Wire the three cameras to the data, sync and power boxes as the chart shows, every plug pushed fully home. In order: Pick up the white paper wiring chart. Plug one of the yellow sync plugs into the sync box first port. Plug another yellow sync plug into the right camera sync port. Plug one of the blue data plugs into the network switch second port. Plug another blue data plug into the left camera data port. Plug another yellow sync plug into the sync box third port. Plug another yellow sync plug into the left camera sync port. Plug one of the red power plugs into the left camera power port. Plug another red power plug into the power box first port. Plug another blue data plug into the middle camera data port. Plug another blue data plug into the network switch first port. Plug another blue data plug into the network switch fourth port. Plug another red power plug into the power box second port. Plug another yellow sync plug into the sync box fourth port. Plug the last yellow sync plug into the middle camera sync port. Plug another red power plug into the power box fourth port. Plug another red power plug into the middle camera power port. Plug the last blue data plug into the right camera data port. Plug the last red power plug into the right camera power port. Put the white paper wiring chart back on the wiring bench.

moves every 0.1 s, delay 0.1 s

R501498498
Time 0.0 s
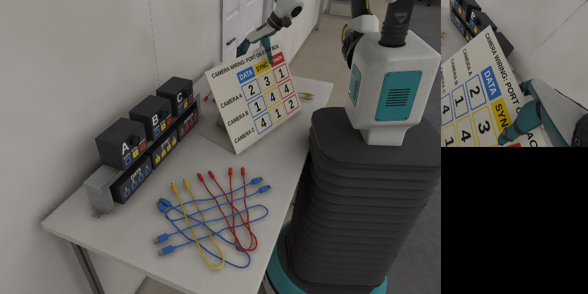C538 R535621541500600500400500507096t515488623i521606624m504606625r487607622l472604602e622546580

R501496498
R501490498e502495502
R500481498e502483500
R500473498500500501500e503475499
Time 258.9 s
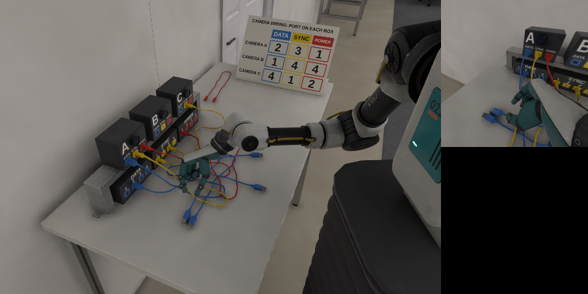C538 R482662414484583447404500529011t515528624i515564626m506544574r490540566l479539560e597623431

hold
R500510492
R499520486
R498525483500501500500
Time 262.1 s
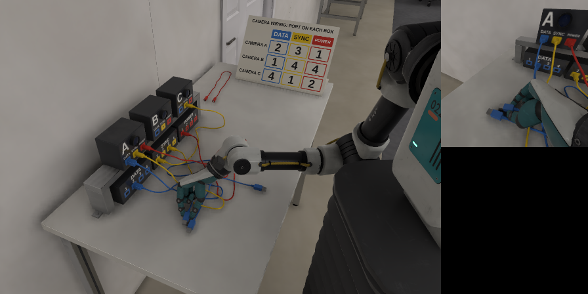C538 R479674403484583447404500529003t515533625i516558626m506544570r490540562l479539556e594631413

Rm500500497r500500497l500500498
Ri502488496m500500497r500500497l500500498
Rm500500497l500500498
hold
Rm500500497r500501498l500501498
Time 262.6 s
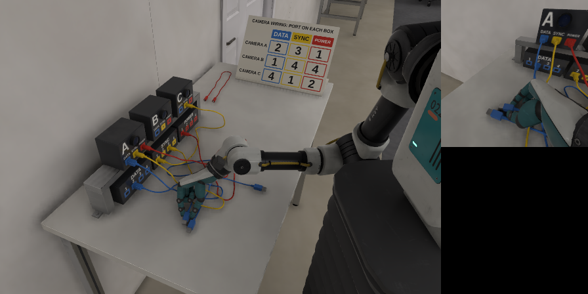C538 R479674404484583447404500529003t515533625i516558626m506544565r490540558l479540553e594631413

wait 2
Rm500501498r499501499l500501499
R501501499
hold
Rt500513497i502488496r500502499
Rt500515496i502486495
Rt501517495i503484494
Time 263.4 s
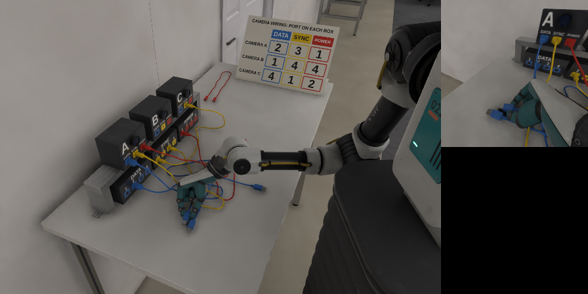C538 R479674404484583447404500529004t515533625i516558626m506545562r490542556l478541551e593631413

R502500499t501520493i503481492
R502498499t502522492i504479491
R501495500t502523492i504478491
R498492501t501517494i503484494
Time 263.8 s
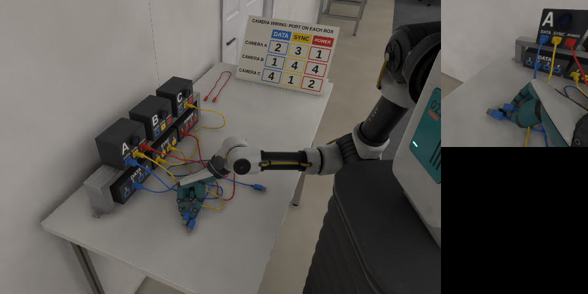C538 R479674403484583447404500529003t515534625i517558626m506545562r490543556l478541551e594631414

R496492502t501511496i501489496
R495494502t502511497
R495496502t501511497i501488496
hold
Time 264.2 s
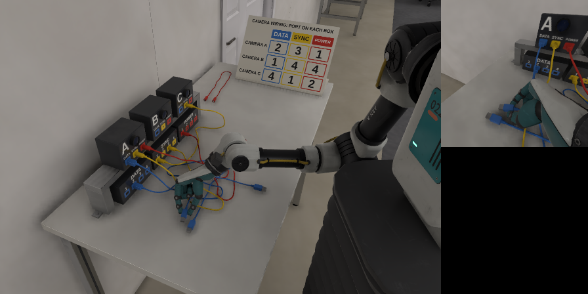C538 R477672404484583447404500529004t515533625i517558626m506545562r490543556l478541551e591631415

hold
R502499500
hold
hold
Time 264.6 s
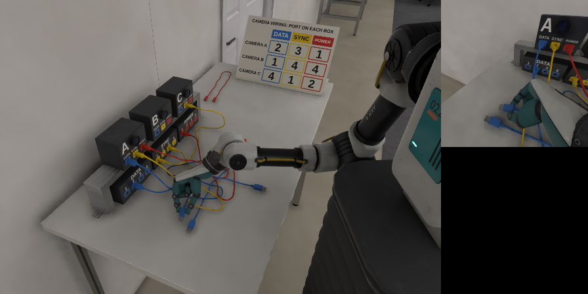C538 R476671405484583447404500529004t514533625i516558626m506545562r490543556l478541551e591630415

hold
hold
hold
R501504499
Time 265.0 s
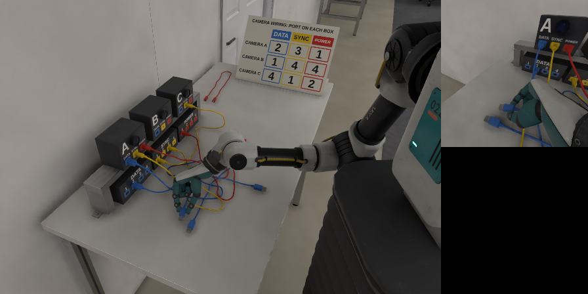C538 R476671405484583447404500529004t514533625i516558626m506545562r490543556l478541551e591630415

R502508499
R502508499
R502505500
R501503500
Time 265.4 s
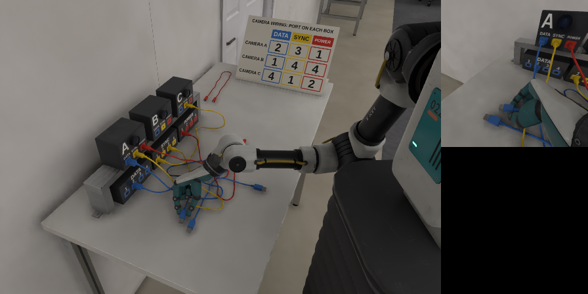C538 R476674405484583447404500529004t514533625i516558626m506545562r490543556l478541551e591631414

hold
Rt502513496i502487496
Rt501515496i502485495
Rt502517495i503483494
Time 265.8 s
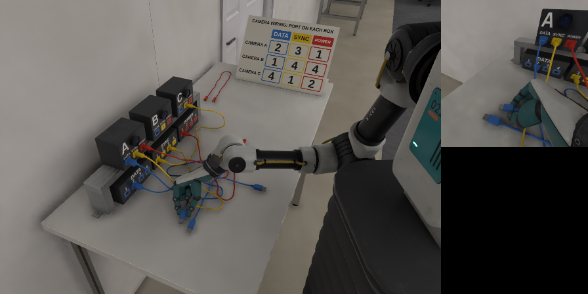C538 R476674405484583447404500529004t515533625i516557626m506545562r490543556l478541551e591631414

Rt501515495i502486494m500500501r500500501l500500501
R502500499t501507497i501494497m500499505r500500503l501499503
R502499499t500499499i499504499m500498509r500498507l501498507
Rt500496500i499507500m500499506r500498508l500498504
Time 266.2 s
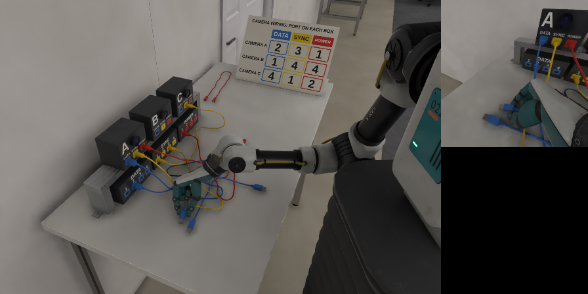C538 R476674405484583447404500529005t515532624i516560625m506543569r490541561l479540556e591631414

Rt500495500i499507500
Rm500500502r500499503l500500502
Ri500502500m500500502r500500502
Rm500500502
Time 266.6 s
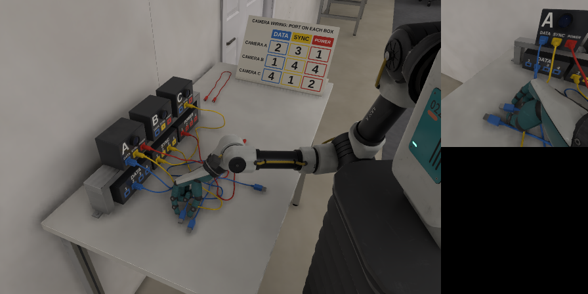C538 R476674405484583447404500529012t515528624i515566626m507544572r490540566l478539558e591631414

Rm500500502r500500501l500500502
R501500500501499500500t501500500m500500502
R501500499501496500500
R500501498500493500500t500501500l501500500
R501500498500494500500
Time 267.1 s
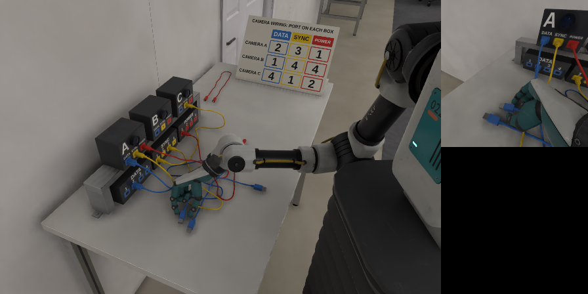C538 R476674404487584447403500525012t515528624i515566626m507543574r490540566l478539559e590630415

R501500499500497500500
Ri500499500
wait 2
Rt499504500i500495500
hold
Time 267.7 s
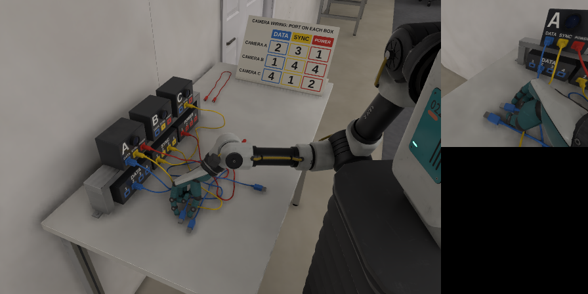C538 R476674404488584447402500522011t515528624i515565626m507543574r490540566l479539559e589630416

Ri500494500
Rt500504500i501494500
Rt500504500i501494500
Rt500501500i501497499
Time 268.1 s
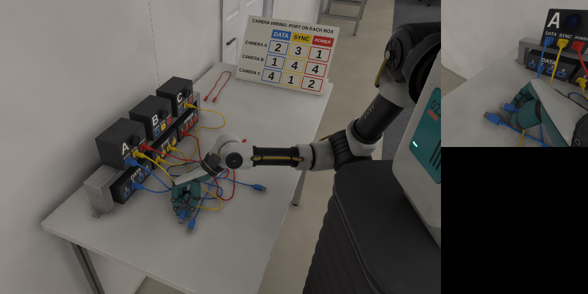C538 R476674404488584447402500522005t515532625i516559626m507544574r490540566l479539559e589630416

Rt500510497i501489496m500500499r500500499l500500499
Rt501518494i503481493m500500497r500500497l500500497
Rt501523492i504477491
Rt501519494i503481493m500500497r500500497l501500497
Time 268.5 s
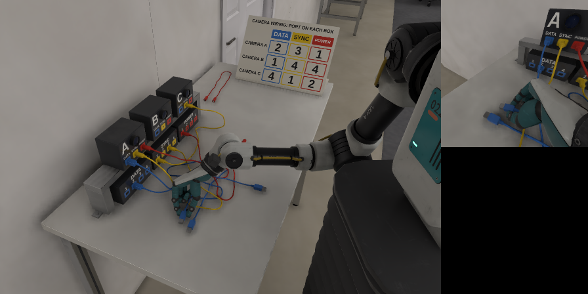C538 R476674404488584447402500522003t516532625i516557626m507544571r490540564l479539557e589630416

Rt501521493i503480492m500500497r500500497l501501498
Rt501522492i504479491m500500497r500500497l501501498
Rm500500497r500500497l500500498
Rm500500497r500500497l500500498
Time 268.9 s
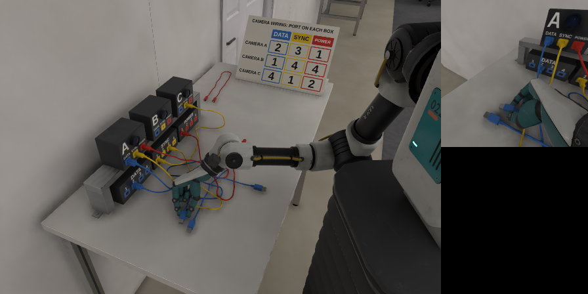C538 R476674404488584447402500522003t516533625i516557626m507544567r490540560l479540554e589630416

hold
Rm500500497r500501497l500501498
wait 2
R502497499m500501498r499501499l500501499
R502492499
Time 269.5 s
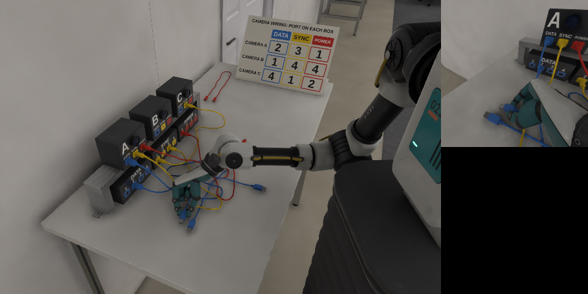C538 R476674404488584447402500522003t515533624i516557626m507544564r490541557l479541551e589630416

R501483500500500501500t501519494i503481493r499501499
R501475500t501513496i502487495r500502499
R506471499499503496500t501511497i502489496
R512471499497507491500
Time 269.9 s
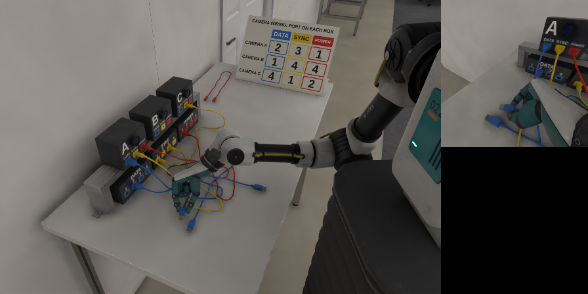C538 R477666404488584446403502523004t515533625i516557626m507545563r490543556l478542551e590629418

R516475501496512488500t501512497i502487496
R516480505497515489500t501514496i502485495
R514483508498517491500t502517495i503483494
R511485512500519493500t502519494i503481493
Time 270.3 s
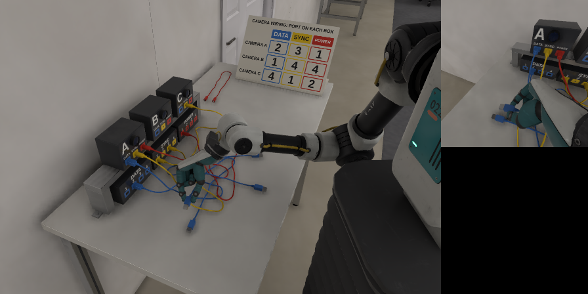C538 R482657406490583444410517541004t514533625i516557626m507545563r490543556l478542551e593628421

R508487515501520495500t503520493i504480492
R506488516502520496500t502522492i504478490
R504490517503520498500
R503490517504520499500t505521492i499478490
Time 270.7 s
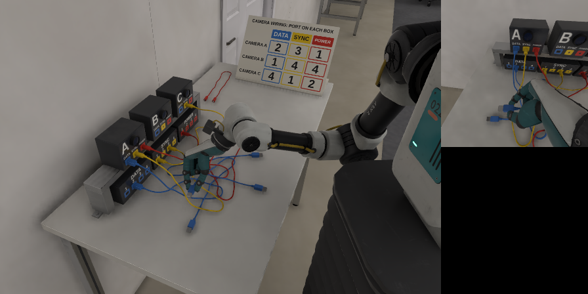C538 R484653413480584450426520564002t511534624i520556626m507545563r490543556l478542551e594628420

R503491518504521500500
R502491518504521500500
R501491518503521500500t507519494i504482493
R501492518503520501500t506521493i504480492
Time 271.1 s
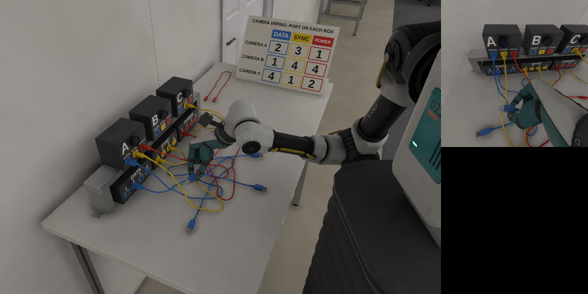C538 R483649420468586462447517583003t515533624i517557626m507545563r490543556l478542551e593630416

R501492518504520501500t503515496i501485495
R500492518504520501500t502513496
R499492518504520501500t505514496i494483493
R499493518504521502500t505513497i501486495
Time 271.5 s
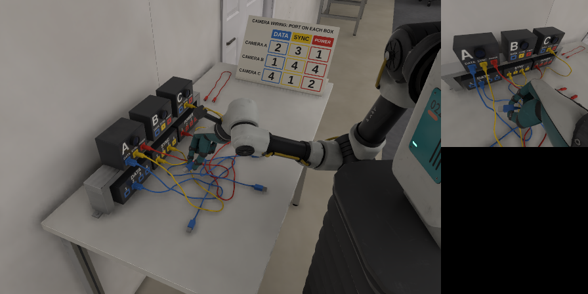C538 R483646428458587476472512595004t516533625i516557626m507545563r490543556l478542551e589632411

R499493518504521502500t503511497i502489496
R499493518504521502500t501513496i502488495
R498493519504520502500t500512496i502489496
R496493518504520502500
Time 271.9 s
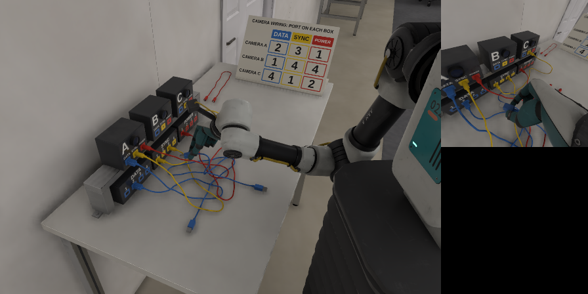C538 R481644436451587491496508600004t518533625i516557626m507545563r490543556l478542551e582632407

R495494519504520502500t500511497
R493495519504521502500
R490496520504520502500
R486497521504518503500
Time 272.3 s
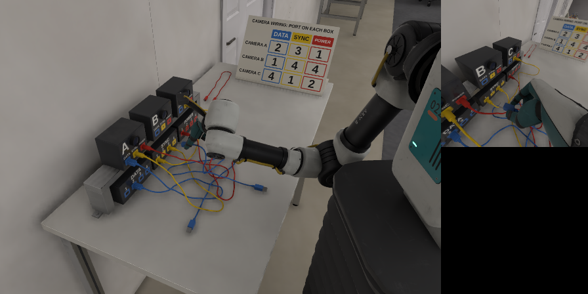C538 R478642444449586510524503597004t517533625i516558626m507545563r490543556l478542551e573630405

R482501520503514502500
R479504518503510501500t499511497i502488496
R479506514502506501500
R482506510t499512497i502487496
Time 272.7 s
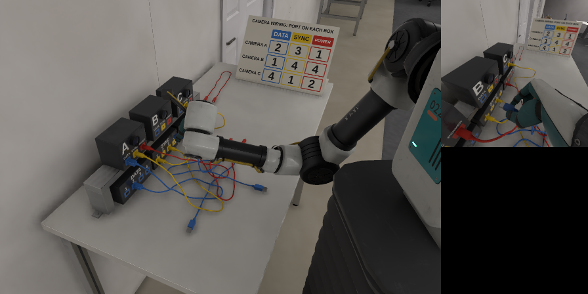C538 R470643453450584522540500591004t517533625i516558626m507545563r490543556l478542551e562627405

R490504505500500500500t500514496i502485495
Rt500511497i502488496
hold
hold
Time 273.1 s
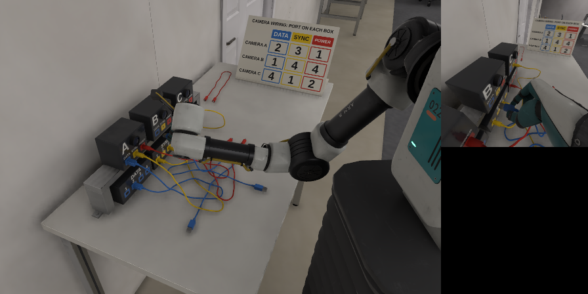C538 R466645455450584523541500591004t516532625i516557626m507545563r490543556l478542551e559625406

hold
hold
hold
hold
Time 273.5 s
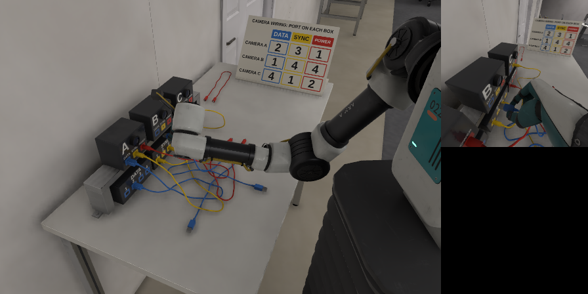C538 R466645455450584523541500591004t516532625i516557626m507545563r490543556l478542551e559625406

R498500501503501505500
R495501502506502509500
R493502502505502508500
R494500502
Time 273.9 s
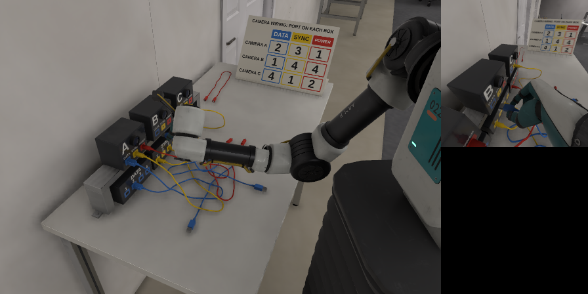C538 R464645456445579527543498590004t516532625i516557626m507545563r490543556l478542551e560626405

R495499502
R497499502
R498499501
R499498501
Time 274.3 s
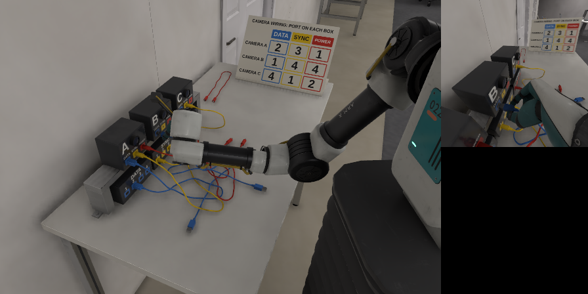C538 R461645457444578528543499590004t516532625i516557626m507545563r490543556l478542551e558625405

R499499501
R498498501
hold
hold
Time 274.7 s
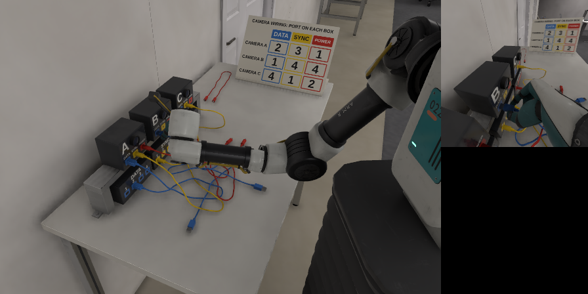C538 R460645457444578528543499590004t515533625i516557626m507545563r490543556l478542551e557624405

Rt501513496i502486495
Rt501515495i502484494
Rt502517494i503482493
Rt503527489i505473487m500500501r500500501l500500501
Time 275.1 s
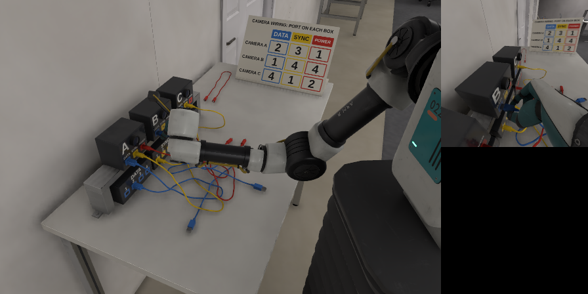C538 R460645457444578528543499590003t515533625i516557626m507545563r490543556l478542551e557624405

R500499500t504534485i506466482
R499499500t505537482i507462478
R499499500t505534484i507465481m500500499r500500499l500500499
R498499500t506537481i508462477
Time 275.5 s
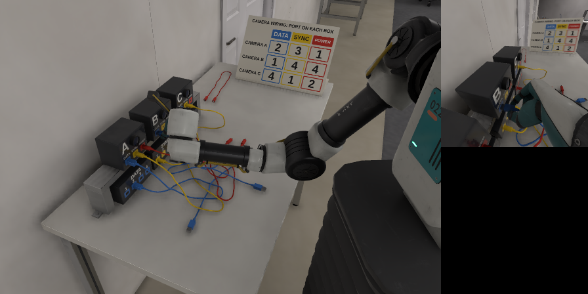C538 R460645458444578528543499590002t514534624i516557626m507545563r490543557l478542551e556624405

R497499500t507540478i509459474
R497499500
R497499500t507539479
R497498500
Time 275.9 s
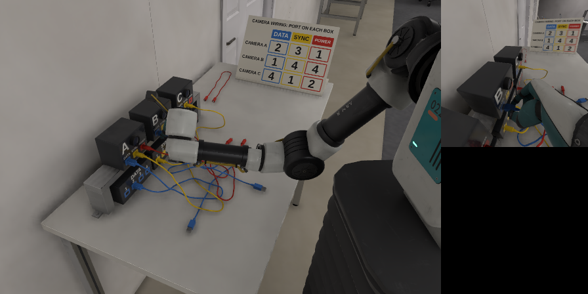C538 R459645458444578528543498590001t513536623i516559626m507545562r490543556l478542551e555623405

R496498500
R495499501t509536481i510457473
R494499501
hold
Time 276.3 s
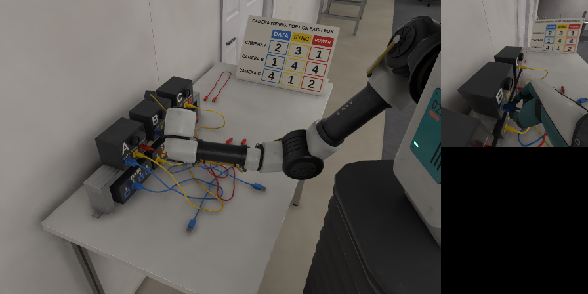C538 R458645458444578528544498590000t512537623i516559626m507545562r490543556l478542550e554623405

R495499501501499501500
hold
Rt508538480i509457474
hold
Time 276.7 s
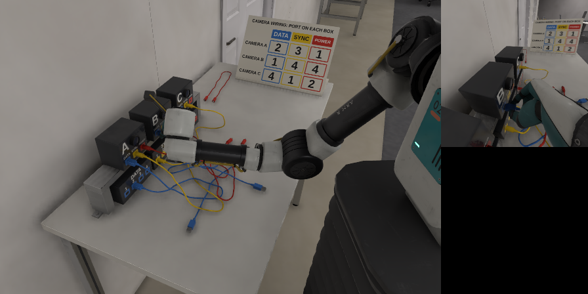C538 R458645458444578529543498590000t512537623i516559626m507545562r490543556l478542550e554623405

hold
R500499500
R503499500t506529487i507466483
R503499500t502510497i502487496
Rt499499500i500501500
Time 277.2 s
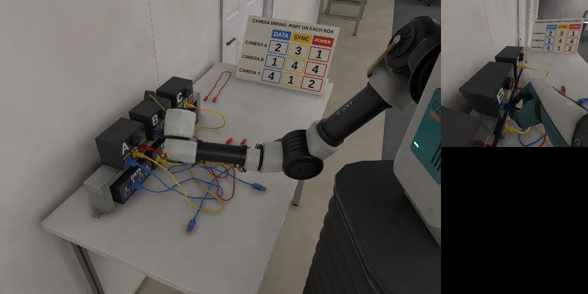C538 R458645458444578528543498590001t512536624i516559626m507545562r490543556l478542550e555623405

Rt499498500i499504500
Rt500496499i500505499
Rt502493500i500507499m500499505r500498504l501498504
Rt503493500i500504499m500499504l500499503
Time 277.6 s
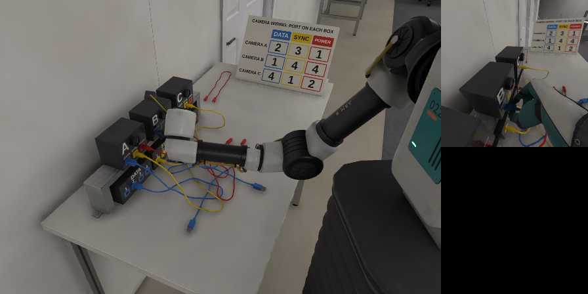C538 R458645458444578528543498590007t512532623i515564626m507545562r490543556l478542551e555623405

R503499499t503497501i500501500m500499507r500498507l501498505
R504499499
R507499497r500500504l500500502
R510499495i500499500m499500502r500500502l500500502
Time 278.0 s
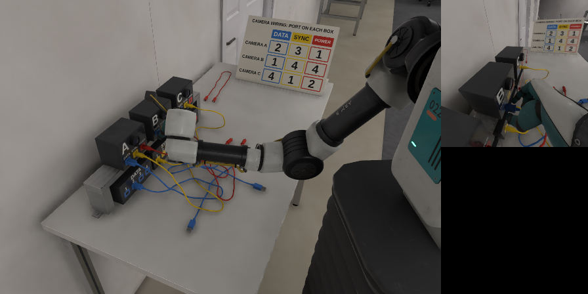C538 R459645458443577528543498590012t515528624i515566626m507543570r490540563l479539556e556624405

R513500494m499500502r500500502
R513500495m500500502r500500502
R509500496m500500502l500500502
Rm500500502
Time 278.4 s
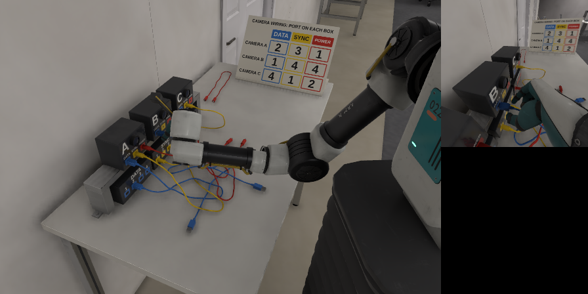C538 R463645456443577528543498590012t515528624i515566626m506543572r490540565l478539558e560626405

R502499499m500500502
Rl501500501
hold
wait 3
R502498499
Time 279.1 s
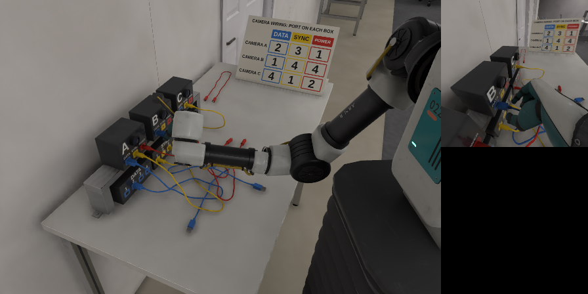C538 R463645456444578528543498590012t515528624i515566626m507543574r490541566l479539560e560626405

hold
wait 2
Rt500505500i500494500
hold
R501499500i500494500
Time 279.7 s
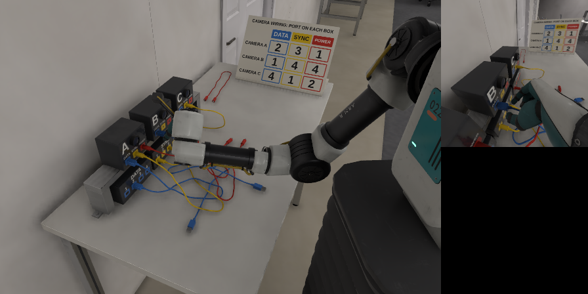C538 R463645456444577528543498590005t515532624i515561626m506543574r490541566l479539560e560626405

Rt500504500i501493500
Rt500504500i501494500
Rt500504500i501493499
Rt500504500i500498499
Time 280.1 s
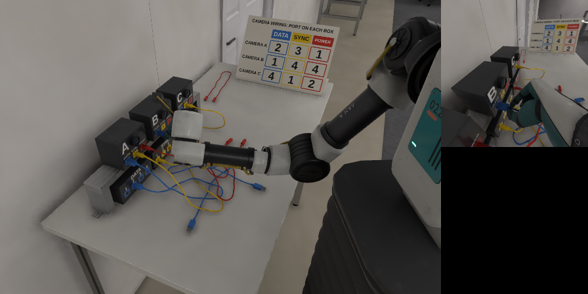C538 R463645456444578528543498590000t515536624i516555626m506543574r490541566l479539560e559626405

Rt500504500
Rt500504498i501494498
Rt501511496i502486496m500500498r500500498l500500498
Rt502518493i504479492m500500497r500500497
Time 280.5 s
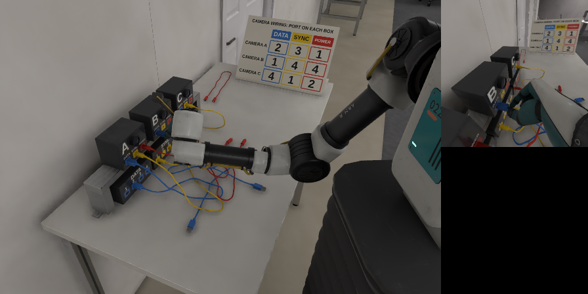C538 R463645456444577528543498590000t515538624i516553626m506543573r490541565l479539559e559626405

Rt502519493i504479491m500500497l501500497
Rt501517494i503483493m500500497r500500497
Rt501510497i502490496m500500497r500500497l501500498
Rt500507498i500492497m500500497l500500498
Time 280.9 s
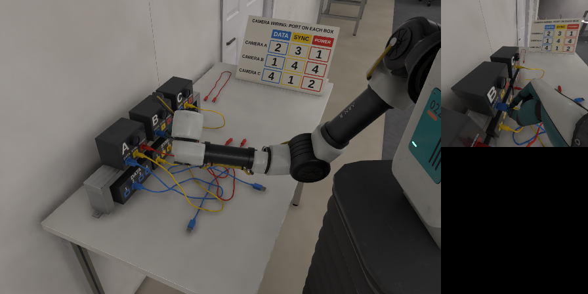C538 R463645456444578528543498590000t515538624i519552626m507543569r490540562l479539556e559626405

Rm500500497r500500497l500500498
hold
Rm500501498r499501498l500501499
Rl500501499
Rr500502499
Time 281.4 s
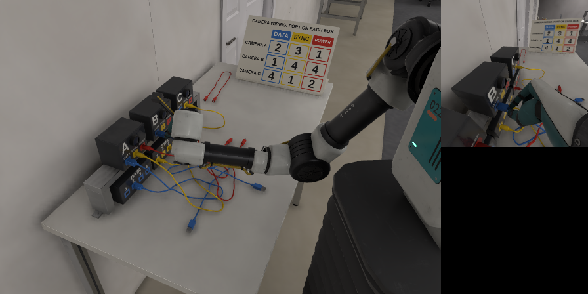C538 R463645456443577528543498590000t515537624i516552625m507544566r490542559l479541553e559626405

Rr500501500
R501498499m500500501r500500501l500500501
R501497499m500500502r500500502
R499497500l500500502
R498497500m500500502
R498497501r500499501
R497498501
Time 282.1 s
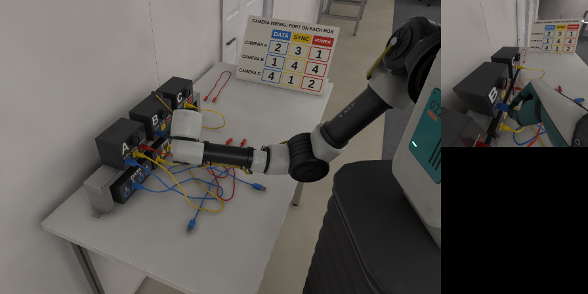C538 R462644457444578528543498590000t513538624i517552625m507544568r490541561l478541555e558625405

R497498501i501493498m500499501r500499501l501499501
R496498501
R495498501m500500501r500500501
R495499501i501492497m500500501
